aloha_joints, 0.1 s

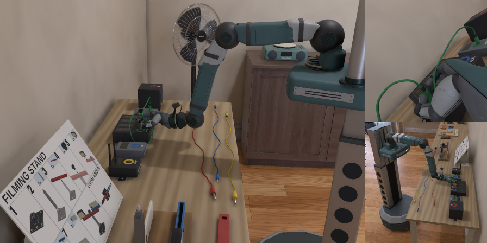R joints -13 86 82 -67 82, 720 193 77, 61 76 -22, 78 -63 0, 12, tips 17 28 106, 18 66 108, 6 44 74. Torso joints 737. Base. Camera -105 1453 698, 41 -83 -38, -90 -44 1
[-0.233, 1.498, 1.423, -1.170, 1.433, 0.12, 0.017, 0.028, 0.106, 0.018, 0.066, 0.108, 0.006, 0.044, 0.074, 0.737, 0.000, 0.000, 0.000]

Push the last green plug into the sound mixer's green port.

[-0.234, 1.474, 1.442, -1.165, 1.433, 0.12, 0.017, 0.029, 0.106, 0.017, 0.066, 0.107, 0.006, 0.044, 0.075, 0.737, 0.000, 0.000, 0.000]
